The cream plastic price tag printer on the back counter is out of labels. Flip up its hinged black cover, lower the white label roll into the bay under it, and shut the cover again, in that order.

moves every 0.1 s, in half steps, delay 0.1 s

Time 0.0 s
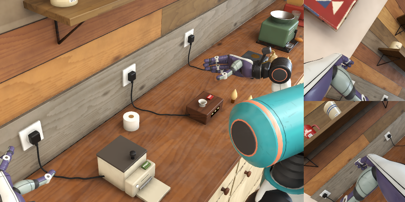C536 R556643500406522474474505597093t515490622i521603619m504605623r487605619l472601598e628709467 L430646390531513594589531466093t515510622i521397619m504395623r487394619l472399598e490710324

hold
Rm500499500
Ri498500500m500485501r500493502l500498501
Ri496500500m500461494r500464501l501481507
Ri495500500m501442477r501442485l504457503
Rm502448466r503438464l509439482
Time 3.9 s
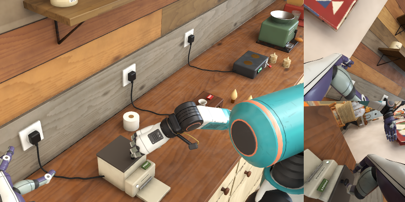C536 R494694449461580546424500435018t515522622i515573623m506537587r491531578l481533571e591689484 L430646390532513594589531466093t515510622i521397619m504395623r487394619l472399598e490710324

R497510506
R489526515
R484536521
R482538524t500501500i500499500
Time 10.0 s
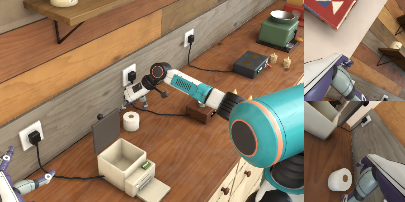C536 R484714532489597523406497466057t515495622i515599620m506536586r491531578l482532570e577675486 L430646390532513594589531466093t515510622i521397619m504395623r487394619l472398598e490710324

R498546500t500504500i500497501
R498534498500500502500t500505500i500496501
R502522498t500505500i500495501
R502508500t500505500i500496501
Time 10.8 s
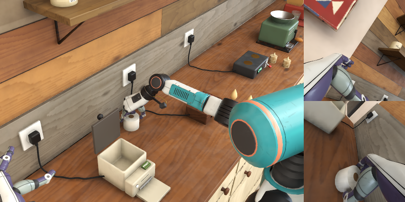C536 R484725531488597523406497466047t515503622i515593621m506536586r491531578l482532570e575679483 L430646390532513594589531466093t515510622i521397619m504395623r487394619l472398598e490710324

Rt500501500i500498501
Rt500499500i500502500
Rt500502500
Rt500506500
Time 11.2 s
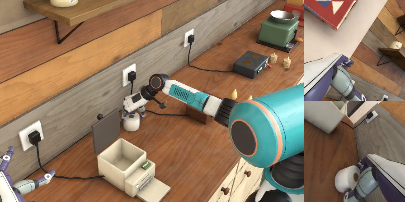C536 R484726531488597523406497466045t515504622i515592622m506536586r491531578l482532570e575679483 L430646390532513594589531466093t515510622i521397619m504395623r487394619l472398598e490710324

Rt500509500
Rt500506500i500499500
Rt500509500i500486502m500499498r500500498l501500499
Rt501519498i501473502m500498496r500499496l501499497
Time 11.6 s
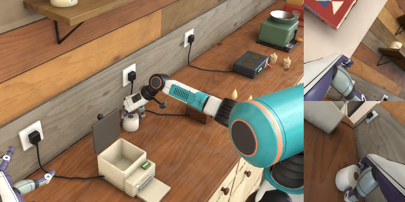C536 R484726531488597523406497466042t515509622i515596621m506536586r491531578l482532570e575679483 L430646390532513594589531466093t515510622i521397619m504395623r487394619l472398598e490710324

Rt502527495i502467500m500498496l502499496
Rt502529495i502472500m500498496r500499496l502499496
R502488496t502536491i502469498m500498496r500499496l502500496
R503468492m501499496r500499496l501499496
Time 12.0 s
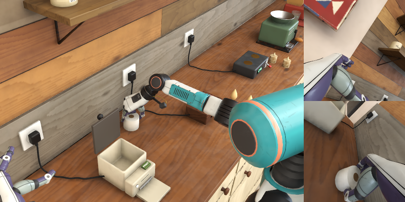C536 R484725531488597523406497466037t515508622i515587622m506534582r492530575l483531566e575679483 L430646390532513594589531466093t515510622i521397619m504395623r487394619l472398598e490710324

R510448479t502534492m501499496r500499496l501499496
R518436456m500499496r500499496l500499496
R525436438500502500500m500499496r500499496
R528444421498504500500m500499496r500499496l500500497e562502519
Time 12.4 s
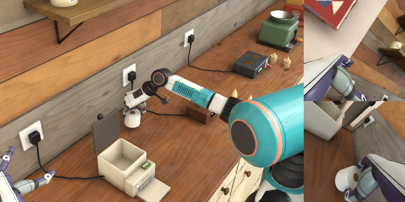C536 R486715526488597523406497466036t515508622i514586622m507532577r492529570l484530561e582679486 L430646390532513594589531466093t515510622i521397619m504395623r487394619l472398598e490710324

R529450413m500500496r500499496
R526454408498502500500
R520456406498504500500m500500497r500500497
R512458405498504500500
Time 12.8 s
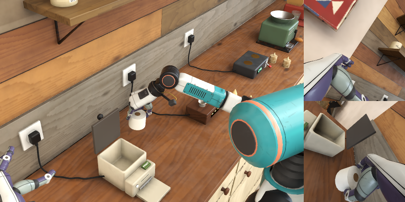C536 R491705510488597523405496468035t515508622i514586622m507532573r492528567l483530558e595680489 L430646390532513594589531466093t515510622i521397619m504395623r487394619l472398598e490710324

R500460404498506500500
R488464403498508498500
R472468404500508498500
R458472407500508500500
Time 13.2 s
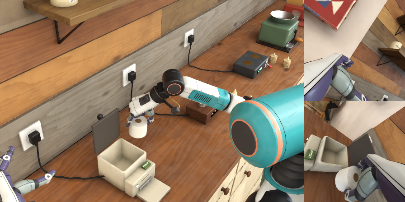C536 R491696486490597523404496473035t515508622i514586622m507532571r492528566l483530557e594680489 L430646390532513594589531466093t515510622i521397619m504395623r487394619l472398598e490710324

R455484415500508500500
R456494427500508500500
R466508449
R480520472500502500500
